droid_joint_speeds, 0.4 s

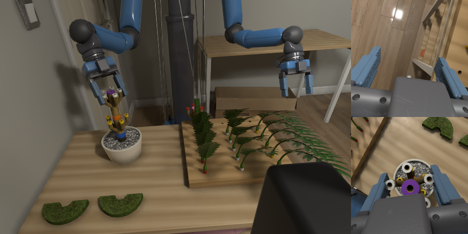R joints 21 23 90 27 -93 -51, 630 -319 952, 44 31 -84, 59 -81 1, 70. L joints 24 7 97 11 -76 -22, 554 383 856, 50 2 -87, 3 -100 0, 94. Torso joints 702. Base. Camera 1266 -165 1264, -84 6 -55, 11 99 -6

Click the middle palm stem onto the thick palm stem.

[0.00, -0.01, 0.00, 0.00, 0.03, -0.01, 0.09, 0.00, 0.00, 0.00, 0.00, 0.00, 0.00, 0.00, 0.000, 0.000, 0.000, 0.000]
